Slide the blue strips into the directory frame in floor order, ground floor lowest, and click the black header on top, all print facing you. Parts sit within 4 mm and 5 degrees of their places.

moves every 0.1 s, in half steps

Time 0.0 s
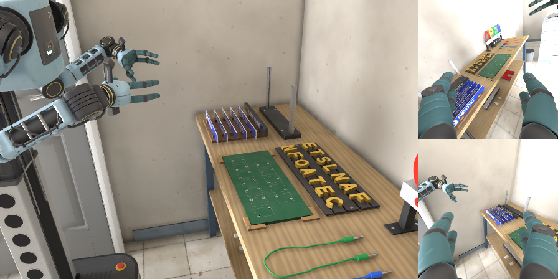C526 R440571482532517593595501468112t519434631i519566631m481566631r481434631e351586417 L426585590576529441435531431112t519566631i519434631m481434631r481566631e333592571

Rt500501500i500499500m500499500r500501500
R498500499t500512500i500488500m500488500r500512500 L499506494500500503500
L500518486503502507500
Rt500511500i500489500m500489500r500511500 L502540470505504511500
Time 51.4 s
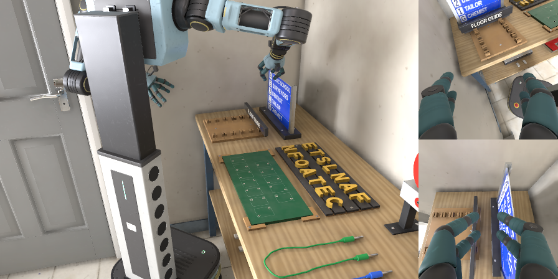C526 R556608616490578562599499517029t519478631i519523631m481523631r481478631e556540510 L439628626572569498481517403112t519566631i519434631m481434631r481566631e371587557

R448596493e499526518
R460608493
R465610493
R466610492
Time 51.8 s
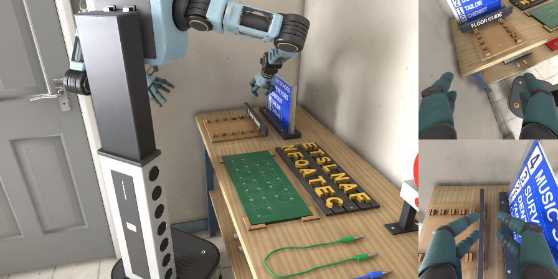C526 R548626615489576564599500517029t519478631i519523631m481523631r481478631e555546514 L439628627572569498481517403112t519566631i519434631m481434631r481566631e371587557

R467602493
R473580494
R481556496
R490530497
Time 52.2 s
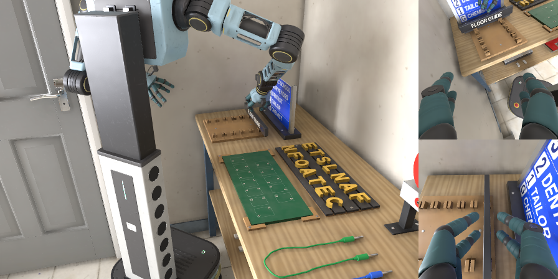C526 R543642614489576564598500517029t519478631i519523631m481523631r481478631e553554518 L439628627572569498481517403112t519566631i519434631m481434631r481566631e371587557

hold
hold
hold
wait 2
R498510499
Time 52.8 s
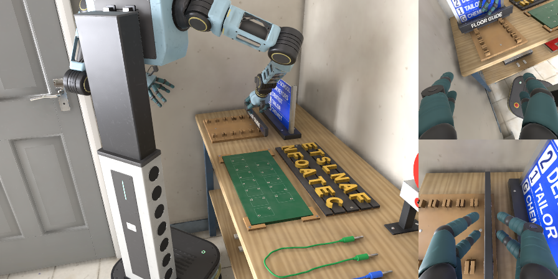C526 R543644614489576563599500517029t519478631i519523631m481523631r481478631e553555518 L439628627572569498481517403112t519566631i519434631m481434631r481566631e371587557

R498524499
R497542498
R499554497500498500500t500505500i500495500m500495500r500506500
R499550497
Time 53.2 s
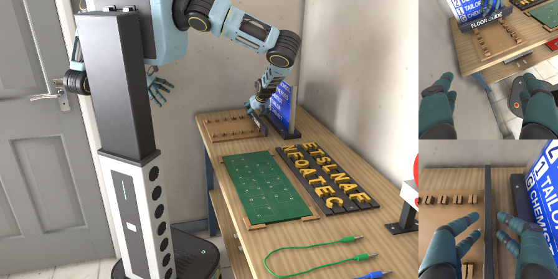C526 R542650614488576563598500518027t519478631i519522631m481522631r481479631e552558521 L439628627572569498481517403112t519566631i519434631m481434631r481566631e371587557

R501536498t500505500i500495500r500506500
R499520497t500505500i500495500m500495500r500506500
Rt500505500i500495500m500495500r500506500
Rt500505500i500495500r500503499
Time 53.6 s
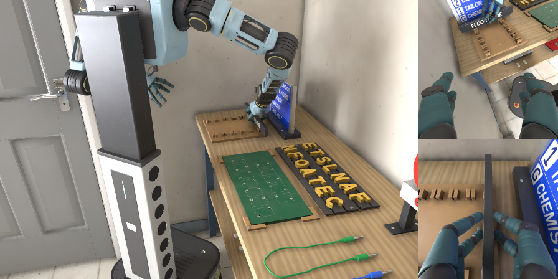C526 R543655614488576563598500518014t519485631i519516631m481516631r481485632e551560524 L439628627572569498481517403112t519566631i519434631m481434631r481566631e371587557

Rt500501500i500499500m500495500r500500499
Rt500506497i500490496m500491496r500512495
Rt500517491i500474486m500474486r500529485
Rt500527484i500461473m500462474r500541472
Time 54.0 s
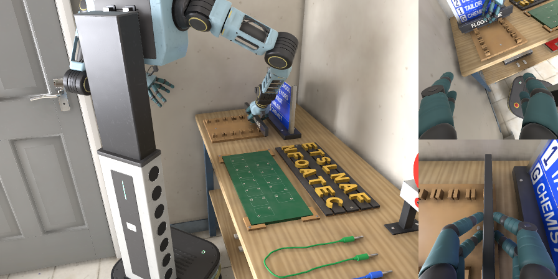C526 R543656614488576563598500518010t519487630i519514631m481513631r481487631e551560524 L439628627572569498481517403112t519566631i519434631m481434631r481566631e371587557

R498490499t500528483i500459470m500460470r500542468
R498474499t500527484
R498448499
R497420501
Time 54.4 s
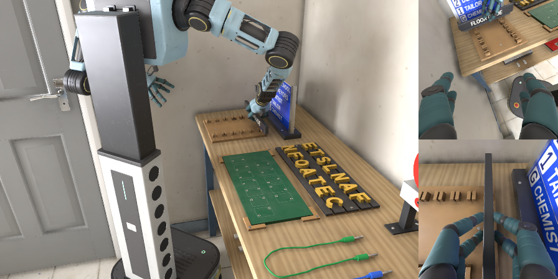C526 R543652614488577563598500518009t519488630i519513630m481513630r481488631e551559522 L439628627572569498481517403112t519566631i519434631m481434631r481566631e371587557

R498396499r500541469
R500384500
R508378502
R518376506500500500500
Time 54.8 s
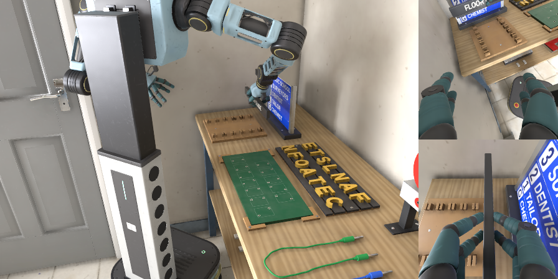C526 R544632614489577563598500518009t519488630i519513630m481513630r481488631e554550514 L439628626572569498481517403112t519566631i519434631m481434631r481566631e371587557

R528378507
R537380508
R546384508
R554388511
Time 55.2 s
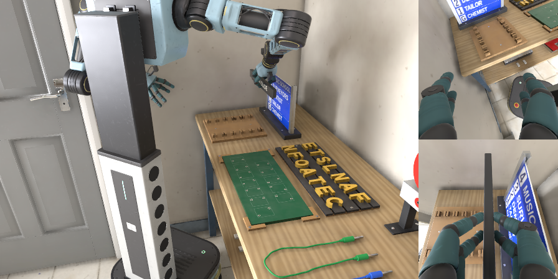C526 R550611615489577563598500518009t519488630i519513630m481513630r481488631e555541509 L439628627572569498481517403112t519566631i519434631m481434631r481566631e371587557

R569406512
R585436517
R588468516
R571490513e505504524
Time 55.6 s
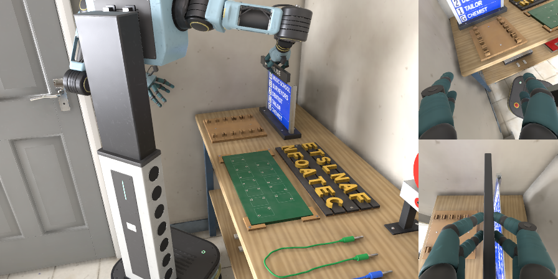C526 R565598618488577563598500518009t519488630i519513630m481513630r481488631e556538510 L439628626572569498481517403112t519566631i519434631m481434631r481566631e371587557

R544500507e505498519
Re502498508
hold
R497498498
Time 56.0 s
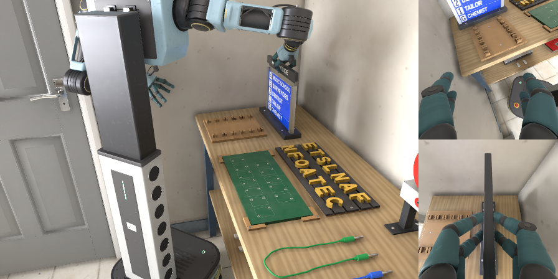C526 R571598619488577563598500518009t519488630i519513630m481513630r481488631e557538512 L439628627572569498481517403112t519566631i519434631m481434631r481566631e371587557

hold
hold
R496506502
R496512502
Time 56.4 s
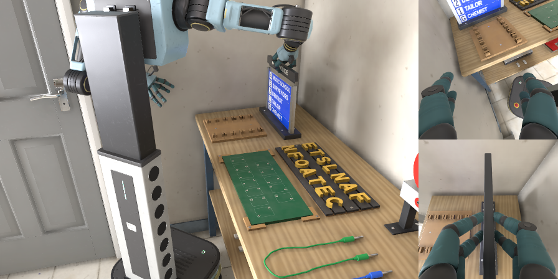C526 R571599619489577563598500518009t519488630i519513630m481513630r481488631e557539512 L439628627572569498481517403112t519566631i519434631m481434631r481566631e371587557

R495518501
R496520500
R498520499
R498520499
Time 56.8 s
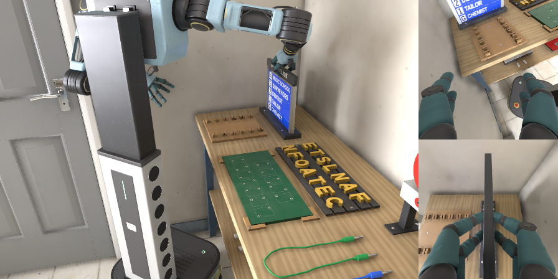C526 R571603619489577563598500518009t519488630i519513630m481513630r481488631e557540513 L439628627572569498481517403112t519566631i519434631m481434631r481566631e371587557

R498518499t500526485i500460469m500460469
R497520501
R497524501
R497528501
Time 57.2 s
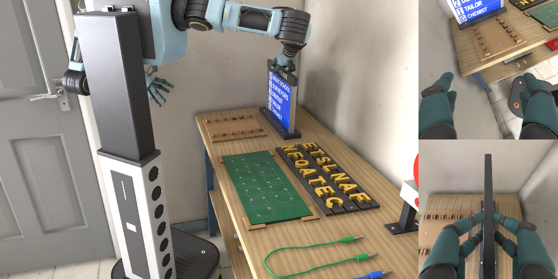C526 R571604619489576564598499518009t519488630i519513630m481513630r481488631e557540514 L439628626573569498481517403112t519566631i519434631m481434631r481566631e371587557

R497528501497500501500t500527484i500460471m500461471
hold
hold
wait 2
R499518502
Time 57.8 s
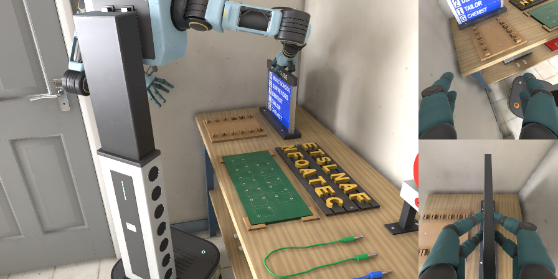C526 R571604619490576564598499517009t519488629i519513630m481513630r481488631e557541514 L439628626573569498481517403112t519566631i519434631m481434631r481566631e371587557

R499510502
R499502502
R497496501
R497494501
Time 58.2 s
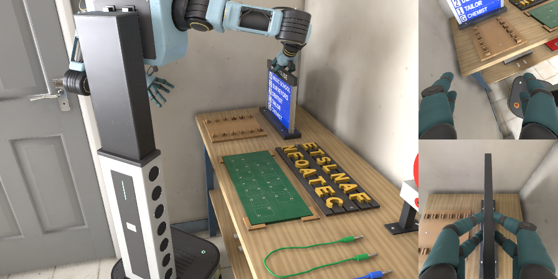C526 R571604619489577563598500518009t519488630i519513630m481513630r481488631e557540514 L439628626572569498481517403112t519566631i519434631m481434631r481566631e371587557

hold
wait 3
Rt500514493i500477488m500477488r500524487
Rt501500500i500501500m500501500r500501500
Rt500498500i500502500m500502500r500498500
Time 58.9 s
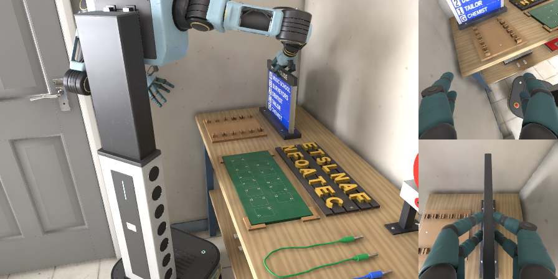C526 R571604619489577563598500518012t519486630i519515631m481515631r481486631e557540513 L439628626572569498481517403112t519566631i519434631m481434631r481566631e371587557

Rt500496500i500504500m500504500r500496500
hold
hold
Rt500499500r500497500
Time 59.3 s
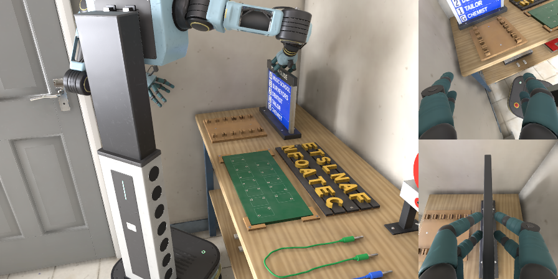C526 R571603619489577563598500518018t519483630i519518630m481518630r481483631e557540514 L439628627572569498481517403112t519566631i519434631m481434631r481566631e371587557

Rt500498501i500502500m500502500r500497500
R500492493t500487501i500513500m500513500r500486500
R499478486t500482501i500517501m500517501r500483500
R501454470
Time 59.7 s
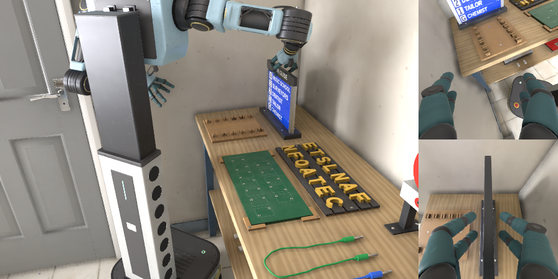C526 R571601618489577563598500518044t519469631i519530631m481529631r481470631e557539512 L439628627572569498481517403112t519566631i519434631m481434631r481566631e371587557

R502426453m500509500
R494408439i500504500
R477402429r500498500
R460404426
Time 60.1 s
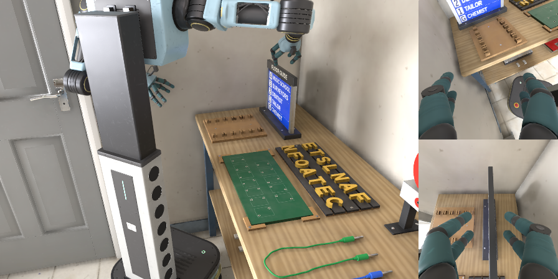C526 R570585607490577563599499517054t519465631i519535631m481535631r481465631e554531501 L439628626572569498481517403112t519566631i519434631m481434631r481566631e371587557

R450406427
R452420435
R461440452
R474464469
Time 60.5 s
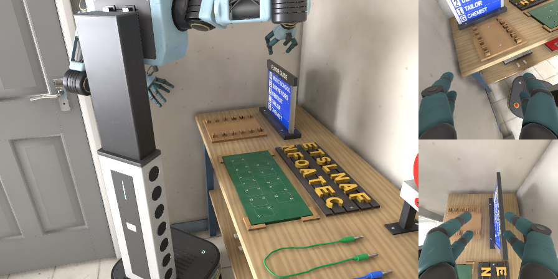C526 R562572596490577563598499517054t519465631i519535631m481536631r481465631e547523489 L439628626572569498481517403112t519566631i519434631m481434631r481566631e371587557

R485482487
R493494496
hold
hold
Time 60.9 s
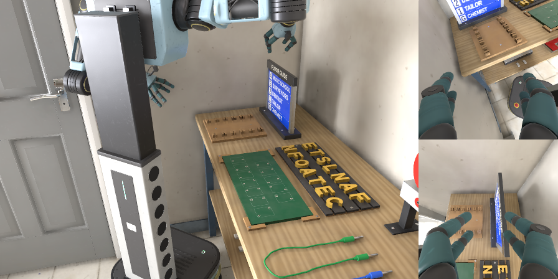C526 R561571595489577563598500518054t519465631i519535631m481536631r481465631e546521487 L439628626572569498481517403112t519566631i519434631m481434631r481566631e371587557

hold
hold
hold
hold
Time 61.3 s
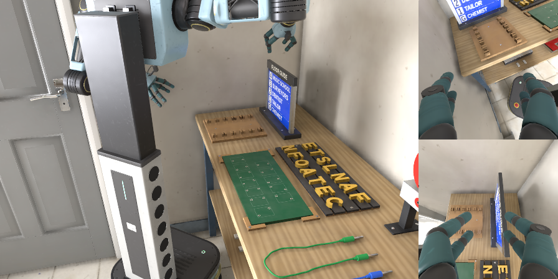C526 R561571595489577563598500518054t519465631i519535631m481536631r481465631e546521487 L439628626572569498481517403112t519566631i519434631m481434631r481566631e371587557

hold
hold
hold
hold
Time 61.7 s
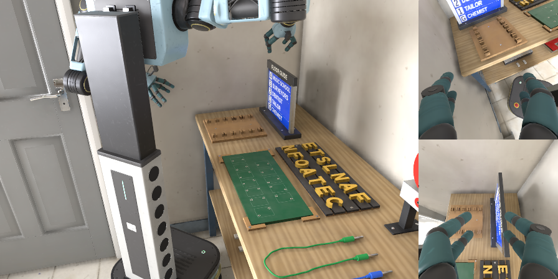C526 R561571595489577563598500518054t519465631i519535631m481536631r481465631e546521487 L439628626572569498481517403112t519566631i519434631m481434631r481566631e371587557

done
